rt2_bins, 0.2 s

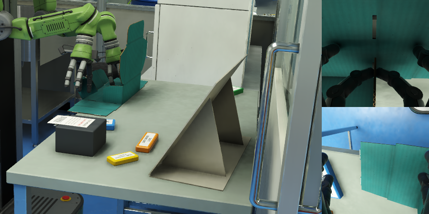R 319 -208 876, 0 -34 -94, -4 94 -34, 126, tips 18 -74 147, 18 76 146, -18 74 147, -18 -74 147. L 390 117 822, 32 -2 -95, 4 100 -1, 100, tips 19 59 146, 18 -57 145, -18 -7 142, -18 7 143. Base. Camera 932 -1877 1342, -18 94 -29, 98 20 6

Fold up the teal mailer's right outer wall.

0 96 131 118 125 137 180 0 128 128 128 128 128 128 128 128 128 128 128 128 128 128 128 128 128 128 53 128 128 128 128 128 128 128 128 128 128 128 128 128 128 128
